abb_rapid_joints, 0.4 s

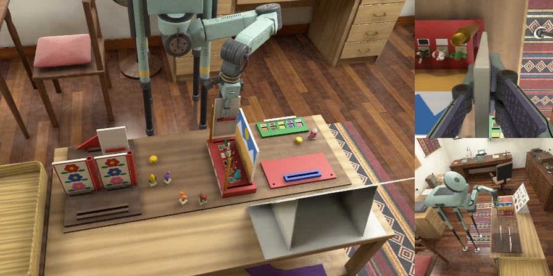R joints -93 100 72 130 68 94 47, 538 139 917, 2 -6 -100, -100 -6 -1, 7. Torso joints 612. Base. Camera 1439 -100 1782, -66 14 -74, 15 99 5
MoveAbsJ [-93.4,100.4,71.5,129.9,68.2,94.4,47.2], vmax, fine, tool0;
g_MoveTo 7.4;
Set_torso [612.0];
Set_base [0.0,0.0,0.0];

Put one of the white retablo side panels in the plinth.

MoveAbsJ [-91.6,101.0,72.6,128.6,69.2,94.1,46.6], vmax, fine, tool0;
g_MoveTo 0.0;
Set_base [0.0,0.1,0.0];
